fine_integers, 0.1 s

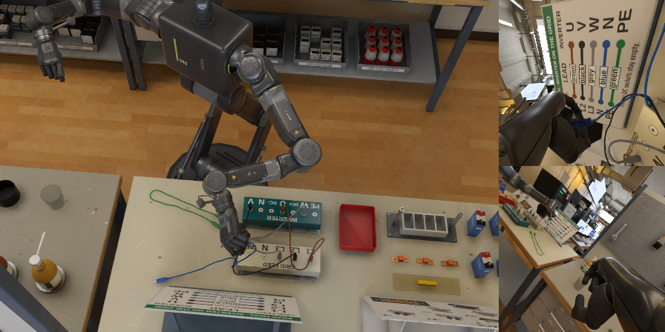R 358 -353 252, 24 35 -91, 52 74 42, 10, tips 18 29 106, 17 65 108, 6 43 74, -10 40 66, -22 39 60. L 476 521 181, -14 79 -59, -95 -29 -16, 2, tips 18 -34 106, 20 -56 107, 7 -45 62, -10 -43 56, -22 -42 51. Base. Camera 1025 894 1716, -44 -30 -85, -57 82 1
35784,-35299,25226,8884,28120,6275,1044,1767,2871,10607,1745,6500,10790,626,4330,7382,-969,4003,6624,-2170,3863,5990,47578,52140,18118,-19332,13185,8349,158,1832,-3432,10594,1951,-5643,10712,659,-4536,6215,-1005,-4306,5568,-2173,-4160,5056,0,0,0

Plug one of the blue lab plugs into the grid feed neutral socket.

35769,-35292,25225,8883,28108,6287,1040,1730,2865,10621,1786,6497,10745,624,4343,7405,-975,4006,6560,-2154,3861,5998,43974,55015,15997,-17738,12871,9632,0,1932,-4532,10094,2051,-4643,10112,661,-4465,6277,-1019,-4334,5555,-2105,-4111,5089,-2,-2,1
